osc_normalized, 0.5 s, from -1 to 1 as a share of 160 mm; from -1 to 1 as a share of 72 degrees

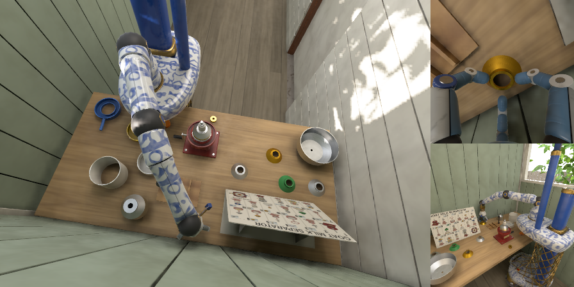R 605 319 30, 0 0 -100, 92 40 0, 48, tips 0 -33 133, 27 16 133, -28 16 133. Base. Camera 606 359 942, -39 -1 -92, -16 99 6

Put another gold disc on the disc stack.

[0.001, 0.000, -0.062, 0.000, 0.000, 0.000, 0.32, 0.000, 0.000, 0.000, 0.000, 0.000, 0.000, 0.000, 0.000, 0.000, 0.000, 0.000, 0.000]
